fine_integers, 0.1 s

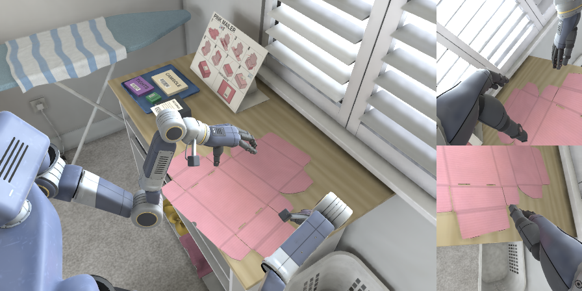R 648 -233 858, -16 -24 -96, 52 80 -29, 28, tips 55 104 74, 26 140 101, 5 153 102, -18 144 97, -40 123 85. L 576 34 1015, 32 0 -95, -89 33 -31, 96, tips 15 12 123, 21 -106 124, 4 -106 125, -13 -107 122, -28 -104 102. Base. Camera 181 -528 1773, 36 59 -72, 85 -52 -1
64759,-23267,85832,-8546,-29059,4314,2781,5502,10380,7447,2626,14021,10106,470,15299,10229,-1759,14446,9721,-4001,12271,8468,57618,3385,101452,-16496,23342,-2737,9600,1506,1202,12308,2110,-10567,12423,402,-10621,12530,-1253,-10689,12155,-2814,-10437,10222,0,0,0

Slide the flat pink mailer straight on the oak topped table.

64753,-23289,85797,-8542,-29054,4316,2831,5504,10374,7452,2658,14291,9753,480,15295,10236,-1773,14440,9788,-4044,12348,8432,59367,6110,101560,-15429,23603,-2145,9600,1506,1202,12308,2110,-10567,12423,401,-10620,12530,-1253,-10689,12155,-2814,-10437,10222,10,19,-1
